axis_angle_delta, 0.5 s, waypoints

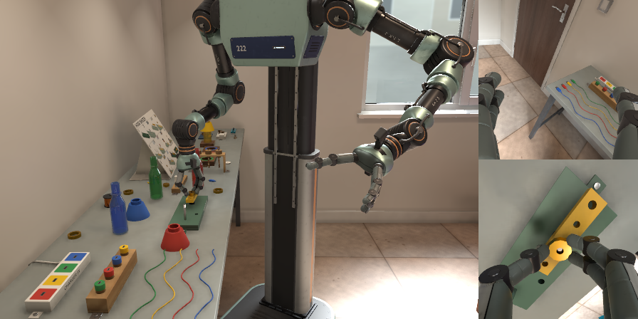R 206 -255 72, -3 1 -100, -94 33 4, 20, tips 0 -19 145, 12 18 147, -12 19 147. L 467 383 301, 88 -37 -29, -28 -91 32, 126, tips 0 75 145, 12 -74 147, -12 -74 147. Base. Camera 1205 618 577, -80 -53 -28, -54 84 -2

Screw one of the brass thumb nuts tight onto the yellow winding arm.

right position: -0.1 -0.1 0.0; rotation: 0.00 0.00 -1.00 59.1; gripper: 0.2; thumb: 0.0 1.4 -0.5; index: 0.0 -0.9 -0.4; middle: 0.0 -1.2 -0.3
left position: 0.0 0.0 0.0; rotation: -0.23 0.97 0.01 0.1
base: 0.0 0.0 0.0
